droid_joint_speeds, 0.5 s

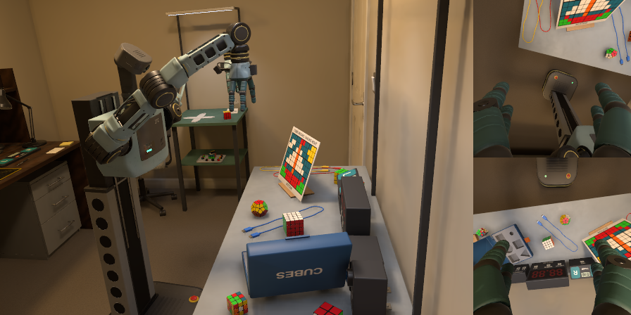R joints 133 -4 -114 29 -46 115 124, 510 -54 450, 0 0 -100, 0 100 0, 112, tips 19 -66 131, 19 66 131, -19 66 131, -19 -66 131. L joints 20 125 8 99 -43 106 -55, 331 392 418, 6 -12 -99, 35 -93 14, 112, tips 19 66 131, 19 -66 131, -19 -66 131, -19 66 131. Torso joints 640. Base. Camera 896 -1280 701, -31 89 -32, 95 30 -8

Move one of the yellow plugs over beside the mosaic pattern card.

[0.00, 0.00, 0.00, 0.00, 0.00, 0.00, 0.00, 0.00, 0.000, 0.000, 0.000, 0.000, 0.000, 0.000, 0.000, 0.000, 0.000, 0.000, 0.000, 0.000, 0.74, -0.47, -1.00, -0.17, -0.08, -0.16, 1.26, 0.00, 0.000, 0.000, 0.000, 0.000, 0.000, 0.000, 0.000, 0.000, 0.000, 0.000, 0.000, 0.000, 0.000, 0.000, 0.000, 0.000]
